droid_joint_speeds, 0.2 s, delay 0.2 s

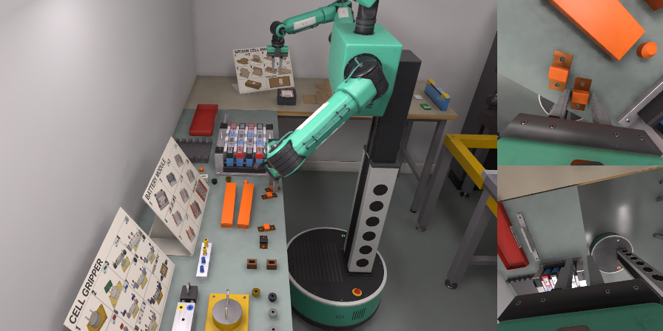R joints 53 103 -61 127 -88 80 116, 357 -507 350, -1 0 -100, -100 0 1, 26. L joints 57 34 -110 109 48 -67 -66, 374 119 16, 0 -1 -100, 41 -91 1, 38. Torso joints 866. Base. Camera 448 1534 1056, 2 -84 -55, -100 -3 1

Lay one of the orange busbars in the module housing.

[0.00, 0.00, 0.00, 0.00, 0.00, 0.00, 0.00, 0.76, 0.04, 0.02, 0.02, 0.08, 0.03, -0.05, 0.01, 0.84, 0.001, 0.000, 0.000, 0.00]
